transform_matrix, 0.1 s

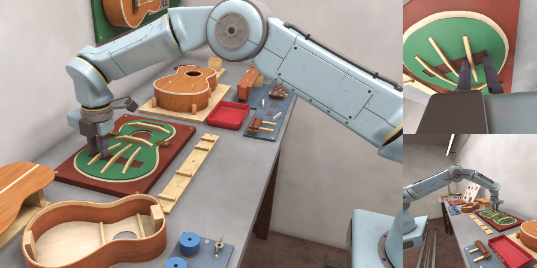R 734 -59 37, 0 0 -100, 99 -16 0, 22. Base. Camera 282 548 488, 29 -82 -49, -94 -34 2
matrix: 0.158 0.987 -0.002 0.734 0.987 -0.158 -0.002 -0.059 -0.003 -0.002 -1.000 0.037; gripper: 0.022
base: 0.000 0.000 0.000

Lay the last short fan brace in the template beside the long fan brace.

matrix: 0.158 0.987 -0.002 0.732 0.987 -0.158 -0.001 -0.059 -0.002 -0.001 -1.000 0.040
